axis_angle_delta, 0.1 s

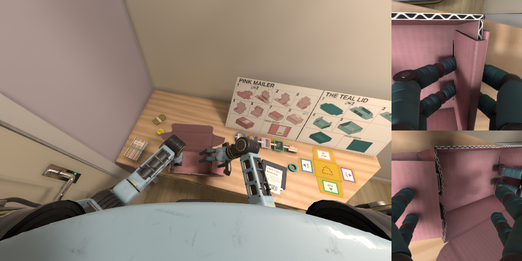R 343 -74 94, 5 55 -84, 7 83 55, 95, tips 18 -58 130, 19 54 131, -19 54 131, -19 -60 130. L 359 121 22, 1 18 -98, 7 98 18, 3, tips 19 13 129, 19 -6 127, -19 -7 127, -19 13 128. Base. Head 0 60. Camera 115 -3 775, 50 0 -86, 0 -100 0

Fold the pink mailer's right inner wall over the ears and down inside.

right position: 0.2 1.9 -0.1; rotation: -1.00 0.10 0.01 2.7; gripper: 7.7; thumb: 0.0 0.8 0.2; index: 0.0 0.0 0.0; middle: 0.0 0.0 0.0; ring: 0.0 0.5 0.1
left position: -0.1 0.2 -0.9; rotation: -0.53 0.85 -0.07 0.4; gripper: 0.0; thumb: 0.0 -1.0 -0.4; index: 0.0 1.1 -0.5; middle: 0.0 1.1 -0.4; ring: 0.0 -1.7 -0.7
base: 0.0 0.0 0.0
